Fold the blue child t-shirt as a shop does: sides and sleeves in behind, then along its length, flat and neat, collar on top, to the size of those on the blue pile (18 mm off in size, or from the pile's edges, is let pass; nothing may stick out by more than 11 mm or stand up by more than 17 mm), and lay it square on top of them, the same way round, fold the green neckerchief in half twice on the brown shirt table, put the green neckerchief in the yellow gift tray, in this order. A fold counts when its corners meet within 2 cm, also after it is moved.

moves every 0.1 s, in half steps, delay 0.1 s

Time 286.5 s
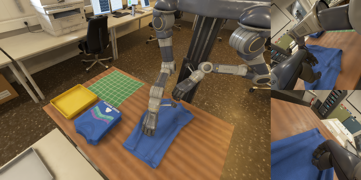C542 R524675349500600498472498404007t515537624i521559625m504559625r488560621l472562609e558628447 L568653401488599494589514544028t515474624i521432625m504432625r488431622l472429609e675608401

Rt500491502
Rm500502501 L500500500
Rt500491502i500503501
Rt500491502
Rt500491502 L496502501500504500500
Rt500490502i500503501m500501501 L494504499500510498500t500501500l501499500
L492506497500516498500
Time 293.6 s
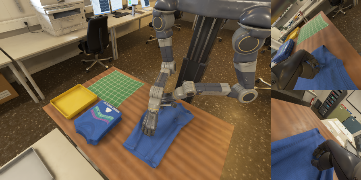C542 R524674349500600498472498404010t515534625i521559626m504559626r488560621l472562609e558628447 L550673399500600500591500459000t515457622i522443625m504444624r488447622l472446609e650625382

L503486496503502507500
Rt500499500 L503486496503502507500m500502499
L505486495503504509500t501491497
Ri500501500m500501500 L507488491505504509500e519488483
L508488487505504509500r500501500
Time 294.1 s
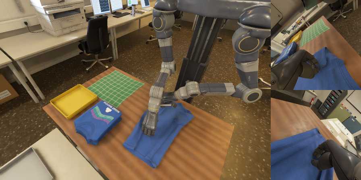C542 R524675349500600498472498404010t515534624i521559626m504559625r488560621l472562609e559628447 L551669397493600503590508457000t515457623i521443626m504445624r488448622l473447609e654622379

L510490485505506509500i499509497l500501500
L511490483506508511500
L511494483507506509500
L509496483505506509500
L508498485505506509500
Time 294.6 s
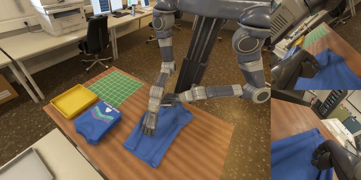C542 R524675349500600498472498404011t515534624i521560625m504560625r488560621l472562609e558628447 L553667393484598509586518453000t515456623i521443626m504445624r488449622l473447609e660619376

L508500485505506509500
L508504485505506509500
L508506485505506509500
L508506485505506509500e508490487
Rm499500500 L506508485505506507500e506490489
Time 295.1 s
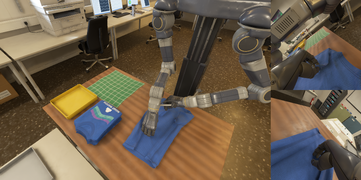C542 R524675349500600498472498404011t515534624i521560625m504560625r488560621l472562609e559628447 L556667389476596515581528449000t515456623i521443626m504445624r488449622l473447609e663616373

L506508487505506507500e503494494
Rt500499500i501500500 L506508489505504507500
L507508491503504505500
Rt500500501 L506508491503504505500
Rm501500500 L505508493501504504500
